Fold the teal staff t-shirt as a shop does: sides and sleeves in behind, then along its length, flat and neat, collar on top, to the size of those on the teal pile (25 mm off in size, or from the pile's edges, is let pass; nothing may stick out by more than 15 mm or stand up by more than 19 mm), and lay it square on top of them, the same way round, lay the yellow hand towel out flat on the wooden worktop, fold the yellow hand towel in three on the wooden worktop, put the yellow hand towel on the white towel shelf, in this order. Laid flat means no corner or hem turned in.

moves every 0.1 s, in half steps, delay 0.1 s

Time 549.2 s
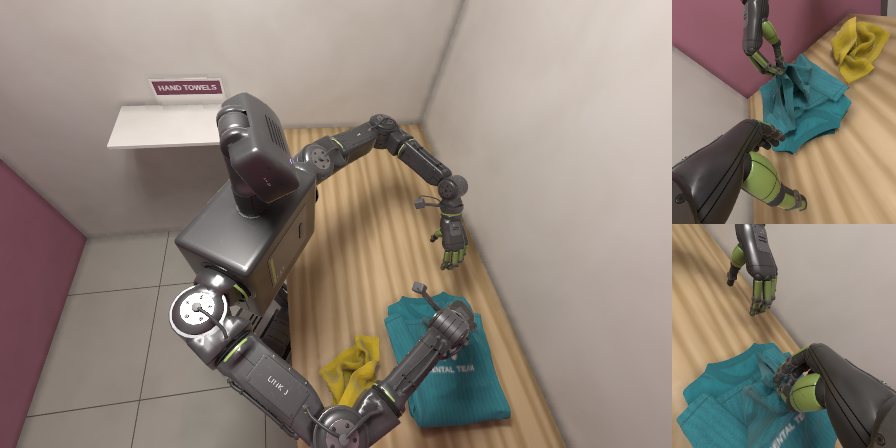C555 R590707316497600504584500554000t516547621i526556625m504557624r487553622l473554609e513658251 L598714372501600504477496597096t515509624i521398625m504398626r487397622l472399604e548662455

L448504480509486496500i500497499
L450506476509486496500l500499500
L451508475511486498500
L453506474511486498500
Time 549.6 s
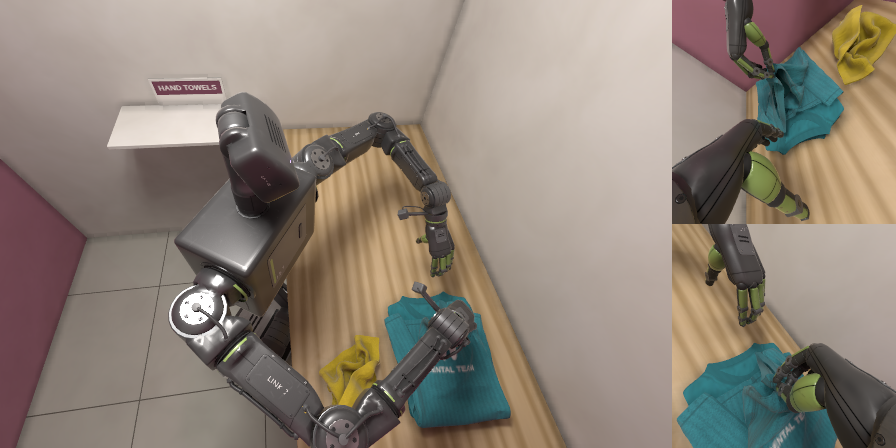C555 R590707316497600504584500554000t516547621i526556625m504557624r487553622l473554609e513658252 L586716368503599513465489593096t515512623i521394624m504394625r487394621l472397603e549663455

L455506473508486497500
L456508472508488497500
L456508467509490499500
L454506461509490499500
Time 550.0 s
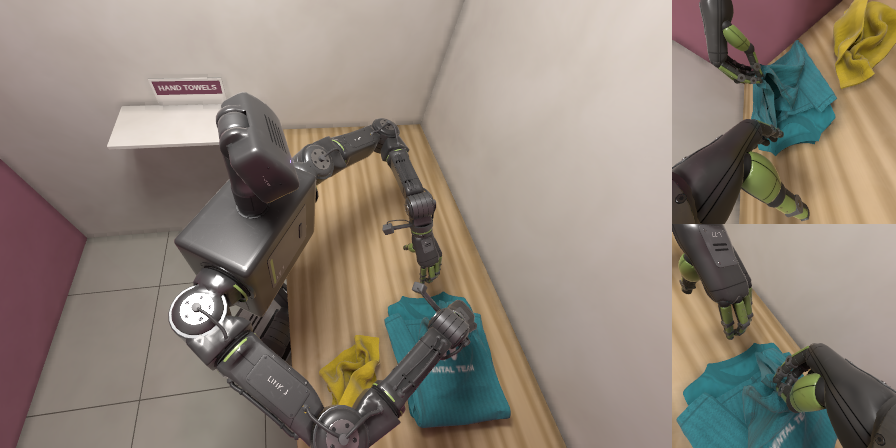C555 R590707316497600504584500554000t516547621i526556625m504557624r487553622l473554609e513658252 L578718363504598519457485589096t515512623i521394624m504394625r487394621l472397603e553667449

L453508457509492499500
L455510456509492499500
L460512455509492499500e534528433
L462514455509492499500
